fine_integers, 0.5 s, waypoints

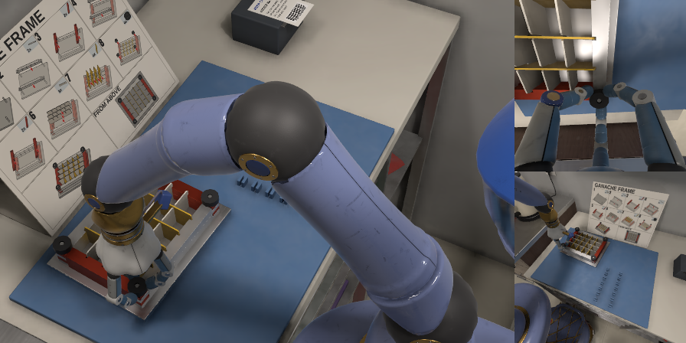R 479 51 870, -1 -1 -100, -85 53 0, 23, tips 0 -21 146, 16 4 144, -18 12 146. Base. Camera 6 505 1912, 31 -55 -78, -88 -48 -2
47947,5062,87004,15158,-27380,63,2336,0,-2057,14586,1613,422,14393,-1796,1236,14609,0,0,0

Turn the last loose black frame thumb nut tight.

48043,5300,87050,-2265,-31280,60,774,0,-1029,14144,178,283,13769,-364,238,13879,0,0,0
